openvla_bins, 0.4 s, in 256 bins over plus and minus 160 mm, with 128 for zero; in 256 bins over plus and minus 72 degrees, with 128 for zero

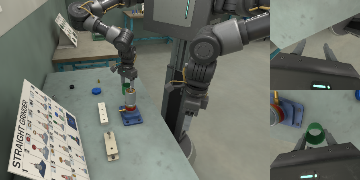R -43 -18 962, -2 84 54, -72 -39 57, 58. L 190 111 609, -2 83 55, 39 -50 77, 62. Base. Camera 607, 2 -83 -55

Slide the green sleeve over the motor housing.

132 86 75 128 128 128 128 128 128 128 128 128 128 143 128 128 128
